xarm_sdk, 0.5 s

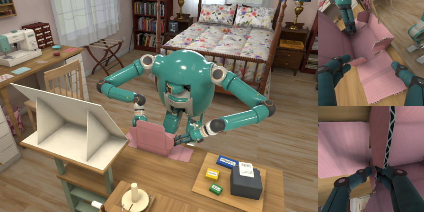R 497 -95 26, 48 23 -85, -10 97 20, 0, tips 0 -5 143, 12 9 147, -12 7 147. L 457 133 66, 3 -74 -67, -80 38 -46, 90, tips 0 54 145, 12 -52 146, -12 -53 146. Base. Camera 1393 394 884, -79 -33 -52, -39 92 1
right.set_servo_cartesian([497.0, -94.6, 26.4, 166.5, 29.2, 179.0])
right.set_gripper_position(0)
right.move_thumb(0.0, -5.3, 143.1)
right.move_index(11.5, 8.9, 146.8)
right.move_middle(-11.5, 7.1, 146.9)
left.set_servo_cartesian([456.7, 133.1, 66.2, -145.4, -35.7, -137.2])
left.set_gripper_position(604)
left.move_thumb(0.0, 54.0, 145.0)
left.move_index(11.5, -52.5, 146.4)
left.move_middle(-11.5, -53.0, 146.3)
base.move(0.0, 0.0, 0.0)

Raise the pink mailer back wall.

right.set_servo_cartesian([498.2, -95.7, 20.1, 167.0, 28.5, 179.2])
right.set_gripper_position(2)
right.move_thumb(0.0, 5.7, 139.1)
right.move_index(11.5, -14.1, 133.8)
right.move_middle(-11.5, -14.9, 134.9)
left.set_servo_cartesian([456.6, 129.1, 52.4, -155.3, -55.2, -116.4])
left.set_gripper_position(609)
left.move_thumb(0.0, 54.7, 144.7)
left.move_index(11.5, -53.6, 146.2)
left.move_middle(-11.5, -53.3, 146.3)
base.move(0.1, -0.1, 0.0)
